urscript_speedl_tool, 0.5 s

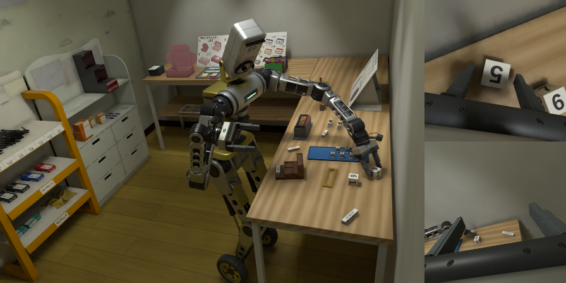R 63 613 1131, 96 10 -25, -26 18 -95, 110. L 595 972 1365, 26 87 -42, -85 0 -53, 67. Base. Camera 1009, -7 47 88, 99 14 0

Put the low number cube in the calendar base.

speedl(in_tool([0.000, 0.000, 0.000, 0.00, 0.00, 0.00]), a=5) # right
rq_move(0) # right
speedl(in_tool([-0.006, 0.001, 0.019, 0.00, 0.00, 0.00]), a=5) # left
rq_move(100) # left
set_base([0.000, 0.000, 0.000])
